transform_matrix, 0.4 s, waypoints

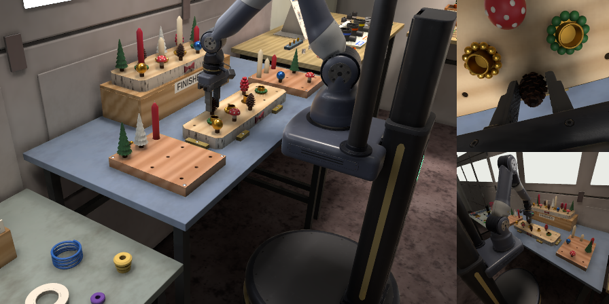R 446 101 72, 0 0 -100, 1 100 0, 35. Base. Camera -281 1282 680, 42 -76 -49, -86 -50 4
matrix: -1.000 0.013 -0.004 0.446 0.013 1.000 0.001 0.101 0.004 0.001 -1.000 0.072; gripper: 0.035
base: 0.000 0.000 0.000

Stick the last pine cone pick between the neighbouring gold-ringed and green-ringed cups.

matrix: -1.000 0.013 -0.004 0.446 0.013 1.000 0.000 0.101 0.004 0.000 -1.000 0.072; gripper: 0.050
